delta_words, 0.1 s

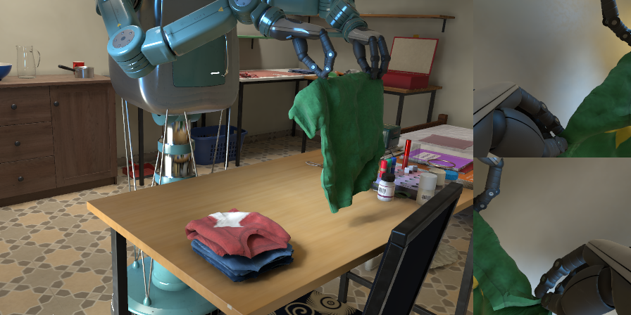R 181 85 952, 36 91 -20, 80 -41 -44, 0, tips 14 48 121, 26 52 124, 4 56 124. L 329 95 1074, 15 91 -38, -33 41 85, 0, tips 18 -43 122, 22 -57 125, 5 -55 123. Base. Camera 440, 1 28 96, 100 -4 0

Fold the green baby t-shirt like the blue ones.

R right 3 down 10 near 7 tipright 1t505520489i493487493m501493497 L right 3 down 11 near 7 tipnear 1t501476488i498520491m500505497 B500500500
